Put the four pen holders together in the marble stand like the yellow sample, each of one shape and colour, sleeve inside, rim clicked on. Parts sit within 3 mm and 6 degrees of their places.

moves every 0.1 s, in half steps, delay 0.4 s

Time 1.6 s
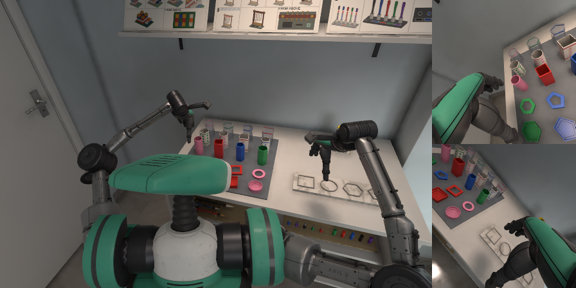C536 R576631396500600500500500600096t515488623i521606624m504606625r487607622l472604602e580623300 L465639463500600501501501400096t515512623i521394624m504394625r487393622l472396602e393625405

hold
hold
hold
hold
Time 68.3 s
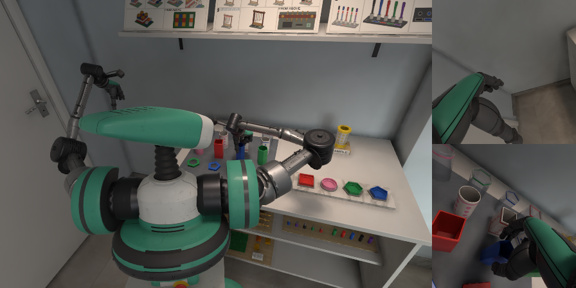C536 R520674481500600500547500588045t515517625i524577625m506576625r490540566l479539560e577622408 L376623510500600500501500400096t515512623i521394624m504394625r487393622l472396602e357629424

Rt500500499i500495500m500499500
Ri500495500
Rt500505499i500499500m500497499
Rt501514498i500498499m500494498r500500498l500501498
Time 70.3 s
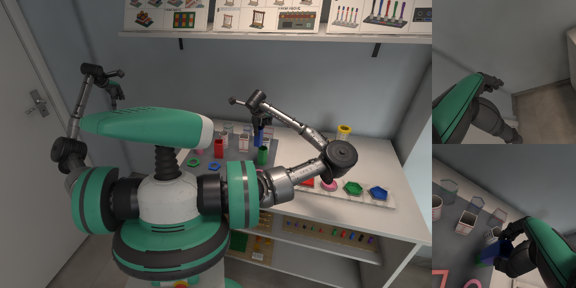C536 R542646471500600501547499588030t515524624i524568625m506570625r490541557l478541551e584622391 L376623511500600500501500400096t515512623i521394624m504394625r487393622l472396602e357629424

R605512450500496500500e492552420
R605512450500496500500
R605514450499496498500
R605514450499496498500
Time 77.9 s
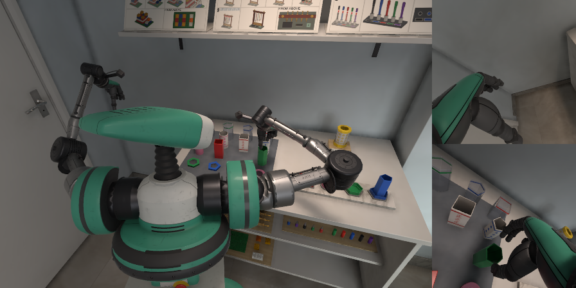C536 R546663473500600500547500588053t515513625i524580625m506581626r490540566l478539559e586627384 L376623510500600500501500400096t515512623i521394624m504394625r487393622l472396602e357629424

R499536498
R499538498
R500536500
R500530500
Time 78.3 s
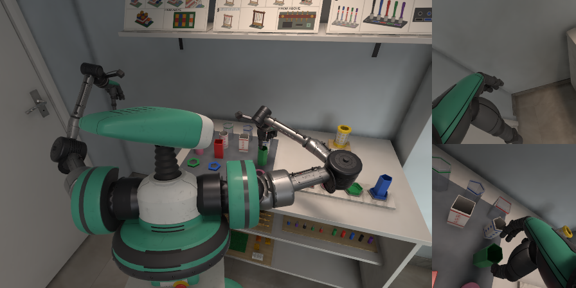C536 R546664473500600500548500588053t515513625i524580625m506581626r490540566l478539559e586627385 L376623510500600500501500400096t515512623i521394624m504394625r487393622l472396602e357629424

R500518500
hold
hold
Rt500503500i500497500m500497500
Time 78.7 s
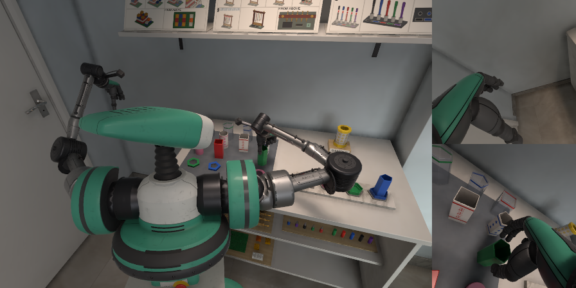C536 R546671473500600499549500587053t515513625i524580625m506581626r490540566l478539559e587628384 L376623511500600500501500400096t515512623i521394624m504394625r487393622l472396602e357629424

Rt500506500i500495500m500495500
Ri500495500m500495500
Rt500505500i500495500m500495500
Rt500504500i500495500m500495500
Rt500504500i500495500m500495500
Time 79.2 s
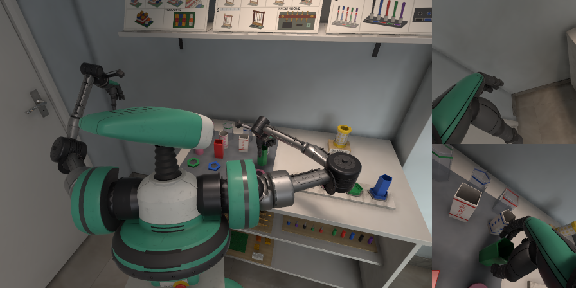C536 R546674473500600500549500587052t515513625i524580625m506580626r490540566l478539559e587629384 L376623510500600500501500400096t515512623i521394624m504394625r487393622l472396602e357629424

Rt500501500i500499500m500499500
Rt500508498i499497499m500497498r500500499l500500499
Rt501516497i499494499m500494498r500500497l501500497
Rt501520495i499491498m500491497
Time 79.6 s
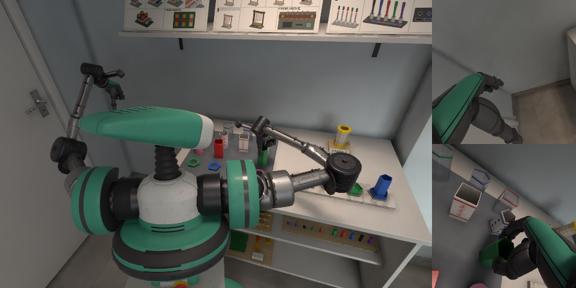C536 R546674473500600500549500587040t515519625i524574625m506574626r490540566l478539559e587629384 L376623510500600500501500400096t515512623i521394624m504394625r487393622l472396602e357629424

R502496499r500500497l501501497
R506482495i499490498m499490497r500500497l501501497
R516468491r500500497
R542466476t502518496r500500497l500500498
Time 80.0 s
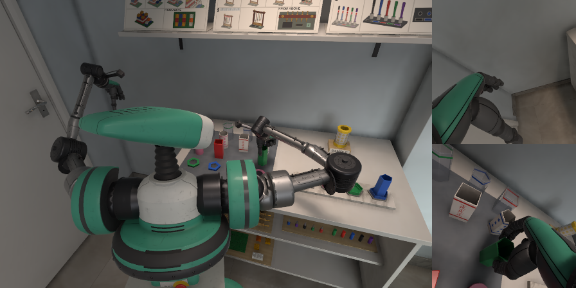C536 R546674473500600500549500587037t515520624i524573625m506573625r490540564l479539558e587629384 L376623511500600500501500400096t515512623i521394624m504394625r487393622l472396602e357629424

R571470459500498500500i499490498r500500497l500500498
R590478447501496502500e506542402
R599486445500496500500r500501497l500501498e498550401
R601492444500496500500e490554410
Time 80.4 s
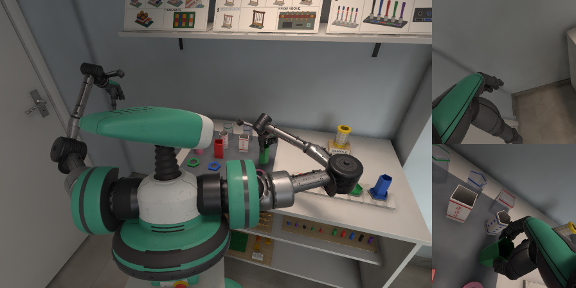C536 R548670471500600500549500587037t515521624i524573625m506573625r490540561l479540554e587629383 L376623511500600500501500400096t515512623i521394624m504394625r487393622l472396602e357629424

R599490445500494500500e484548416
R599496442499492498500r499501499l500501499
R599494442499492498500
R601492444499494498500
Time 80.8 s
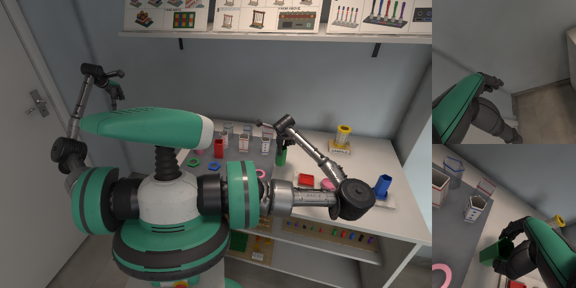C536 R566666460500600500546500589037t515521624i524573625m506573625r491541558l479540552e588637364 L376623510500600500501500400096t515512623i521394624m504394625r487393622l472396602e357629424

R601492444500494500500r500502499e479528456
R599492442500494500500e482522466
R599492442500494497500e484518472
R601494444500494497500e488514481
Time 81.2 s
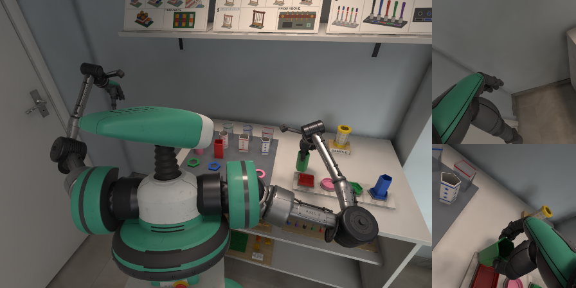C536 R587665448499600500542500591037t515521624i524573625m506573625r490542556l478541551e584646348 L376623511500600500501500400096t515512623i521394624m504394625r487393622l472396602e357628424

R599492445499492498500e494510492
R596496445499492498500
R588498451500492500500
R565508463
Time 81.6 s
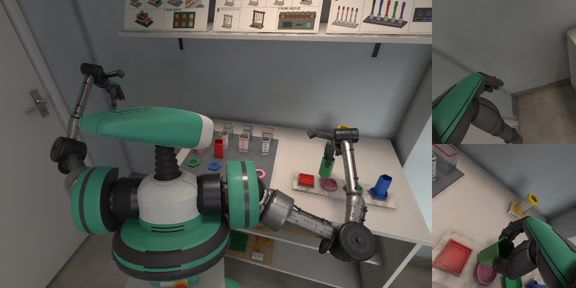C536 R608664436500600500538500593037t515521624i524573625m506573625r490543556l478541551e580650340 L376623510500600500501500400096t515512623i521394624m504394625r487393622l472396602e357629424

R540512477
R519510488
hold
R500500500499500498500
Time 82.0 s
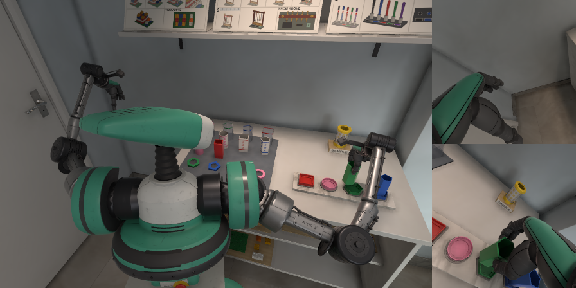C536 R627663425499600500532500595037t515521624i524573625m506573625r490543556l478541551e579651339 L376623510500600500501500400096t515512623i521394624m504394625r487393622l472396602e357629424

hold
hold
R499504498
R499508496t500518496
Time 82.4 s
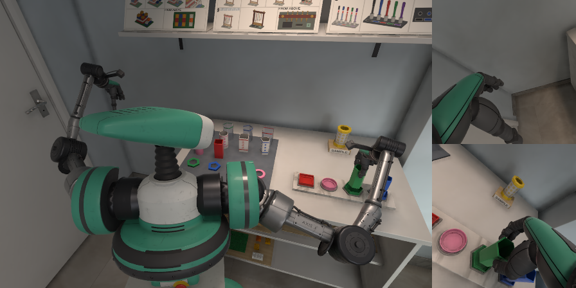C536 R630665422499600500532500595037t515521624i524573625m506573625r490543556l478541551e579651339 L376623510500600500501500400096t515512623i521394624m504394625r487393622l472396602e357629424

R499514496
R499518498
R500518500
R502516499e497508500
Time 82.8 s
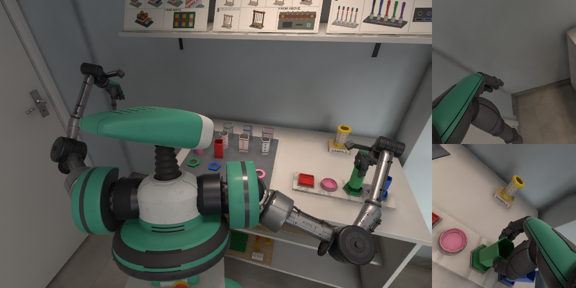C536 R630666422500600500532500595037t515521624i524573625m506573625r490543556l478541551e579651339 L376623510500600500501500400096t515512623i521394624m504394625r487393622l472396602e357629424

R502514499e497508500
R500512500e496508498
R500508500
R500504500
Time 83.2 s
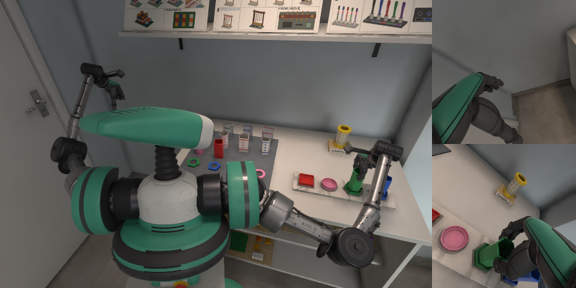C536 R630669422500600500532500595037t514521624i524572625m506573625r490543556l478541551e578652337 L376623510500600500501500400096t515512623i521394624m504394625r487393622l472396602e357629424

hold
hold
Rt501509498i499495499m500495499
Rt501500500i500500501m500499500
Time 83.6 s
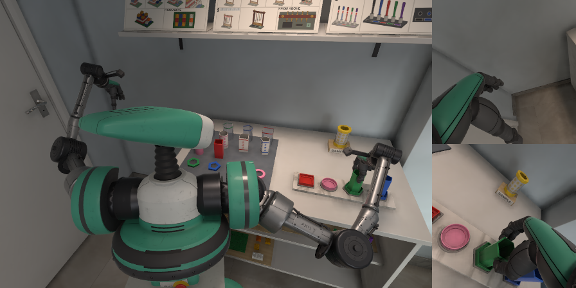C536 R630672422500600500532500595037t514521624i524572625m506573625r490543556l478541551e577653337 L376623510500600500501500400096t515512623i521394624m504394625r487393622l472396602e357628424

Rt500499500i500501500m500501500
Rt500499500i500502500m500502500
Rt500499500i500502500m500503500
Rt500498500i500503500m500503500
Rt500495500i500505500m500505500r500498504l500500502
Rr500499503l500499503
Rr500498507l501498506
Rt501499500r500500504
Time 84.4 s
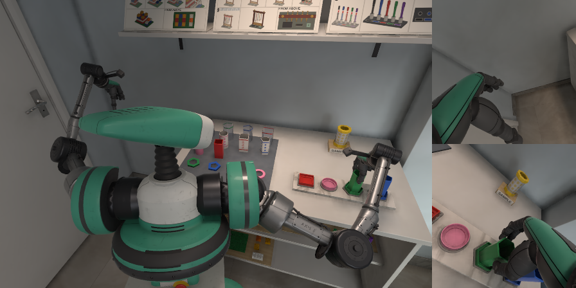C536 R630672422500600500532500595041t514518624i524575626m506575625r490543556l478541551e577653337 L376623510500600500501500400096t515512623i521394624m504394625r487393622l472396602e357629424

R496492501r500500504l500500503
R490476503r500500502l500500502
R470468513r500500502l500500502
R442470526l501499502
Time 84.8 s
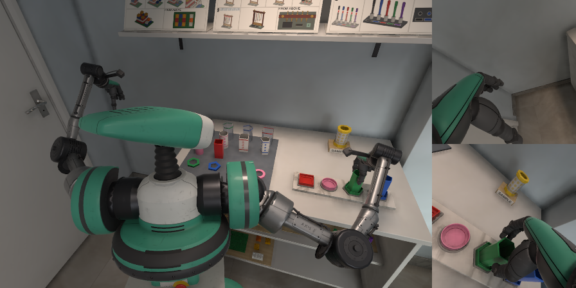C536 R630672422500600500532500595050t514514624i524579626m506580625r490542560l478540554e577653337 L376623510500600500501500400096t515512623i521394624m504394625r487393622l472396602e357629424

R418478537r500500502l500500501e500500500
R404486542r500499501l500500501e500504503
R398492544r500499501e502502506
R397494546e506494508
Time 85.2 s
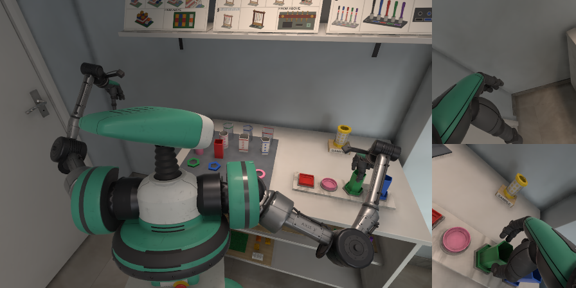C536 R628668423500600500532500595051t515514624i524579626m506580625r490541564l478540558e578652337 L376623510500600500501500400096t515512623i521394624m504394625r487393622l472396602e357629424

R397498546e510490517
R397498546e514488525
R397496546501498502500
R398496544
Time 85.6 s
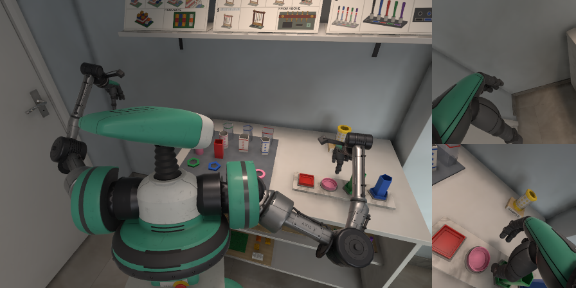C536 R609665432500600500532500595051t515514624i524579626m506580625r490541566l478539559e578652338 L376623510500600500501500400096t515512623i521394624m504394625r487393622l472396602e357628424

R398496544
R397496546e523470558
R397496546e523468568
R398496544e520462576
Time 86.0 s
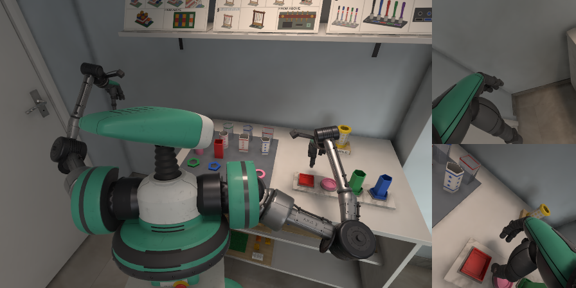C536 R587664442501600500532500595051t515514624i524579626m506580625r490540566l478539560e581650342 L376623511500600500501500400096t515512623i521394624m504394625r487393622l472396602e357629424

R397498546e517456585
R397494546
R397498543
R398496544500500503500
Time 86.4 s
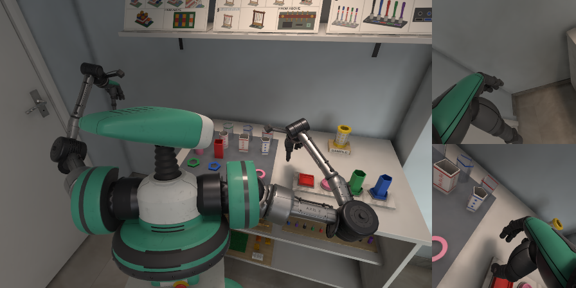C536 R566663452501600500532500595051t515514624i524579626m506580625r490540566l478539560e586643353 L376623510500600500501500400096t515512623i521394624m504394625r487393622l472396602e357629424

R398496547
R397496546e468444607
R398496544e457442603
R398496544
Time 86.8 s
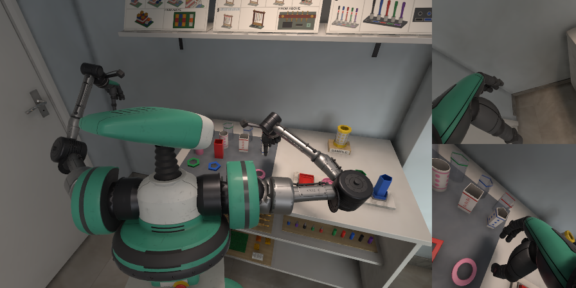C536 R545662462501600500532500595051t515514624i524580626m506580625r490540566l478539560e588632373 L376623510500600500501500400096t515512623i521394624m504394625r487393622l472396602e357629424

R398496544
R395496544
R395496544e422468586
R397496543e418470577
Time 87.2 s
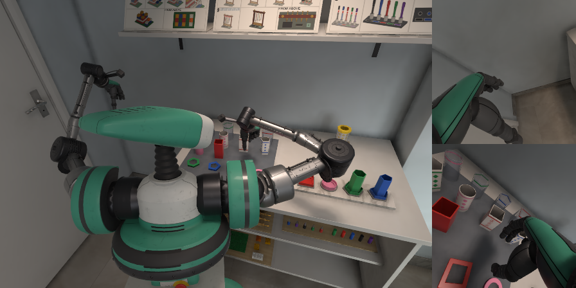C536 R524662472500600500532500595051t515514624i524580626m506580625r490540566l478539560e582620396 L376623511500600500501500400096t515512623i521394624m504394625r487393622l472396602e357628424

R398494544e413478571
R398494544e407486566
R400500543e407488556
R404502542
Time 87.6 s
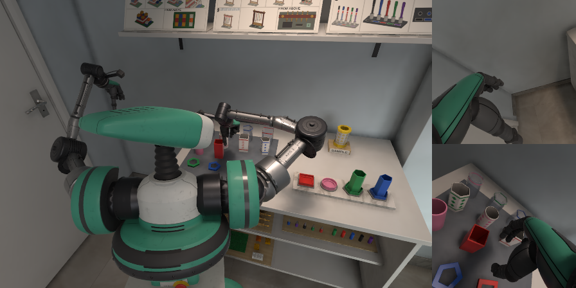C536 R502661482500600499532501595051t515514624i524580626m506580625r490540566l478539560e568613416 L376623511500600500501500400096t515512623i521394624m504394625r487393622l472396602e357629424

R421506535
R447512523
R472512513
hold
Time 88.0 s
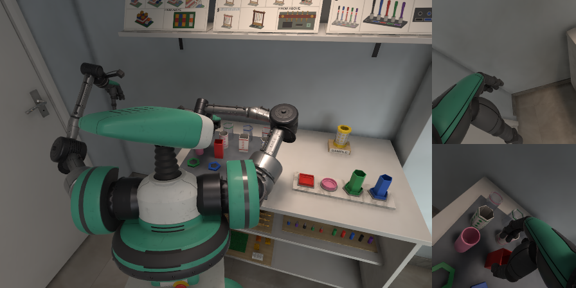C536 R481660492500600499532501595051t515514624i524580626m506580625r490540566l478539560e549609430 L376623510500600500501500400096t515512623i521394624m504394625r487393622l472396602e357629424

hold
hold
hold
hold
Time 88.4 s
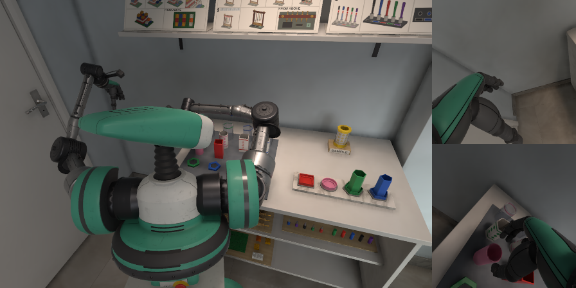C536 R469662498500600500532500595051t515514624i524580626m506580625r490540566l478539560e537610436 L376623511500600500501500400096t515512623i521394624m504394625r487393622l472396602e357629424

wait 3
R502512499
R502526499
R502536499
R500536500
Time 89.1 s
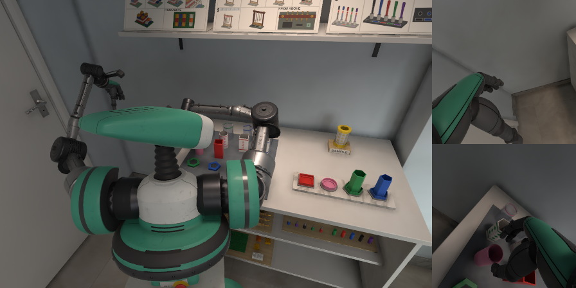C536 R469663498500600500532500595051t515514624i524580626m506580625r490540566l478539560e537610436 L376623511500600500501500400096t515512623i521394624m504394625r487393622l472396602e357629424

R500534500e500510503
R500530497e497504502
R500518497e498502501
Re498502501
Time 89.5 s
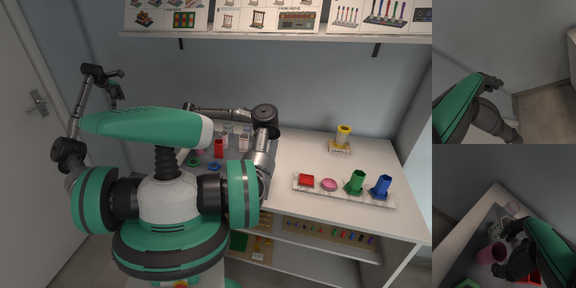C536 R469668498500600500532500595051t515514624i524580626m506580625r490540566l478539560e537612436 L376623511500600500501500400096t515512623i521394624m504394625r487393622l472396602e357629424

R500498500
Rt500503500i500497500m500497500
Rt500505500i500495500m500495500
Rt500505500i500495500m500495500
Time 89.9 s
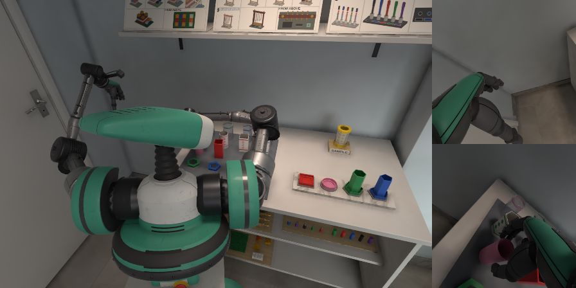C536 R469673498500600500532500595051t515514624i524580626m506580625r490540566l478539560e537614437 L376623511500600500501500400096t515512623i521394624m504394625r487393622l472396602e357629424

Rt500504500i500495500m500495500
Rt500504500i500494500m500495500
Rt500504500i500494500m500495500
Rt500499500i500494500m500495500
Rt500504499i500498499m500498499
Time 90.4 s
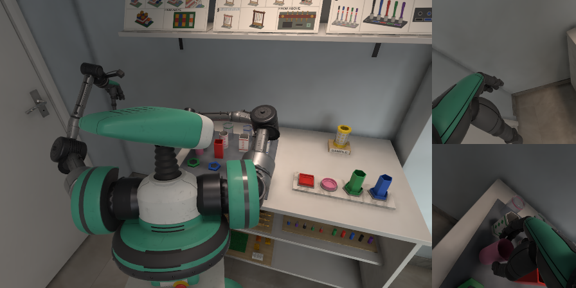C536 R469673498500600500532500595043t515517624i524575626m506576625r490540566l478539560e537614437 L376623511500600500501500400096t515512623i521394624m504394625r487393622l472396602e357629424

Rt501512498i499496498m500496498r500500498l501500498
Rt502521496i499494498m500494498r500500497
R500496500i499492498m500493498l501500497
R503478498t501519496i499490498m500492497r500500497
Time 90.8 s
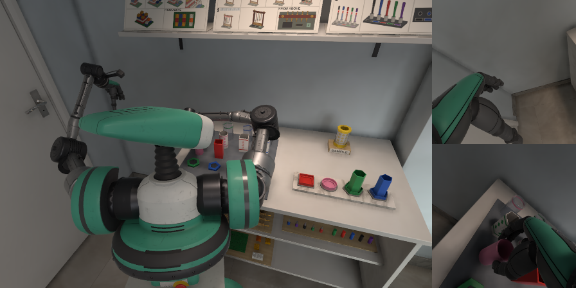C536 R469673498500600500532500595037t515518624i524571626m506571626r490540566l478539560e537614437 L376623510500600500501500400096t515512623i521394624m504394625r487393622l472396602e357629424

R506454498m500491497r500500497l501500498
R512424496l500500498
R514402495r500500497l500500498
R514402492e508458481
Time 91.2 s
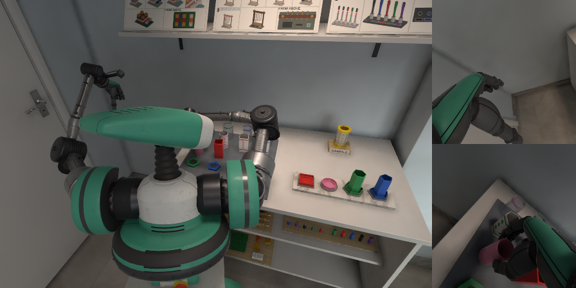C536 R469673498500600500532500595035t516521624i524571625m506571625r490540563l479539557e537613437 L376623511500600500501500400096t515512623i521394624m504394625r487393622l472396602e357629424

R516414491r500501497l500501498
R530438487
R552462479
R576484465r499501498l500501498
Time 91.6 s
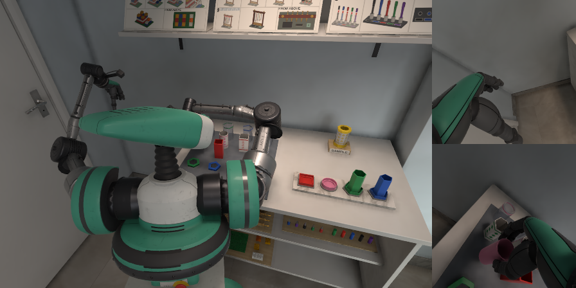C536 R471659497500600500532500595035t515521624i524571625m506571625r490540560l479539555e539609434 L376623511500600500501500400096t515512623i521394624m504394625r487393622l472396602e357629424

R595498456e588506451
R602506453
R603510450
R603514450r500502499
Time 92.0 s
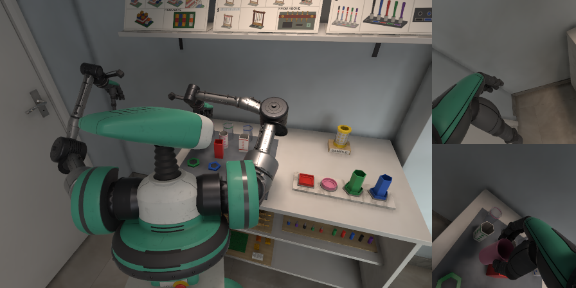C536 R477646494500600500532500595035t515521624i524570625m506571625r491541558l479540553e545604430 L376623511500600500501500400096t515512623i521394624m504394625r487393622l472396602e357629424

R604512452
R605512453
R604512452e566540408
R604514452
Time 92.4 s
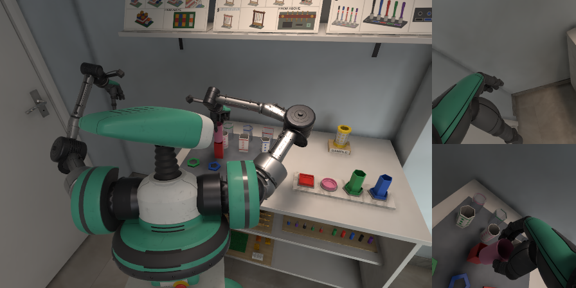C536 R497646484499600501532500595035t515521624i524570625m506571625r490542556l478541551e564607418 L376623510500600500501500400096t515512623i521394624m504394625r487393622l472396602e357628424

R602512453499500498500
R602512453
R602512453
R604512452
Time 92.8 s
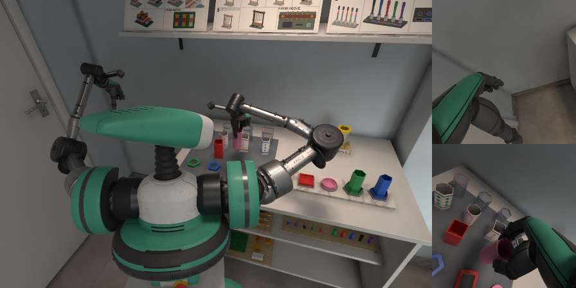C536 R519649474499600500532500595035t515521624i524570625m506571625r490543556l478541551e580616400 L376623511500600500501500400096t515512623i521394624m504394625r487393622l472396602e357629424

R604512452
R604512452
R602512453e487556417
R602512453e482556423
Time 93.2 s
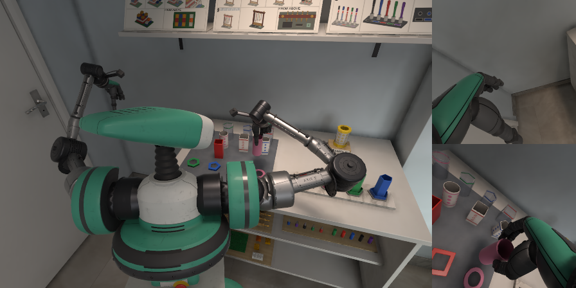C536 R540652463500600500532500595035t515521624i524570625m506571625r490543556l478541551e588628379 L376623511500600500501500400096t515512623i521394624m504394625r487393622l472396602e357629424

R602512453e479548428
R604512452e477540432
R603512450499502498500e476534445
R602512453e477528457
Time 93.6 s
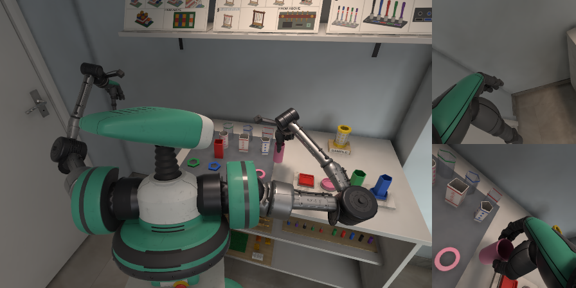C536 R562655453499600500532500595035t515521624i524570625m506571625r490543556l478541551e587640358 L376623510500600500501500400096t515512623i521394624m504394625r487393622l472396602e357629424

R602514453e479522463
R599514455e481518469
R590518457e485516476
R566520468e489512486
